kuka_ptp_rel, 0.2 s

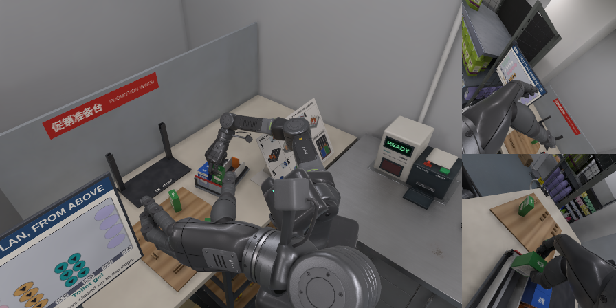R joints 92 67 -104 60 135 -74 -102, 482 -478 1014, 16 -4 -99, 14 99 -1, 26, tips 14 25 124, 23 66 125, 6 66 125, -10 43 56, -22 42 50. L joints 25 131 68 98 -57 86 -49, 139 180 1668, 64 -75 -18, -74 -66 10, 96, tips 15 12 123, 21 -106 124, 4 -106 125, -13 -107 122, -28 -104 102. Torso joints 382. Base. Camera -58 431 1999, 35 -68 -65, -91 -41 -6

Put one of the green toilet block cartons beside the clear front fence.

R: PTP_REL {A1 -1.51, A2 -0.37, A3 -1.04, A4 -0.45, A5 1.33, A6 1.70, A7 -1.72}
R: GRIP(10.8)
R: SET_thumb({thumb_x -0.1, thumb_y 0.9, thumb_z 0.1})
L: PTP_REL {A1 -0.06, A2 0.23, A3 0.04, A4 -0.46, A5 0.04, A6 0.10, A7 -0.21}
SET_torso({t1 -1.8})
